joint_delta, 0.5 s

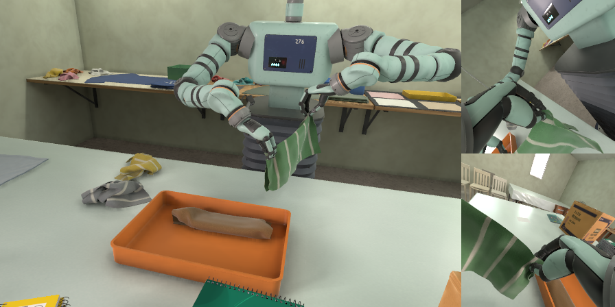R joints 51 29 -41 84 93 -67 20, 509 2 166, -25 33 -91, 67 74 9, 0, tips 15 38 103, 18 47 105, 4 42 104. L joints 61 64 -59 116 144 -69 -36, 341 98 253, -18 -20 -96, 26 93 -25, 0, tips 11 -37 103, 17 -46 105, 1 -47 104. Torso joints 290. Base. Camera 1283 80 470, -90 -22 -37, -25 97 3

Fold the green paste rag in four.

R552462499428527473341500t503528483i498477488m500492495 L482497477517419555488500t507470481i499522488m502511494 B500500500
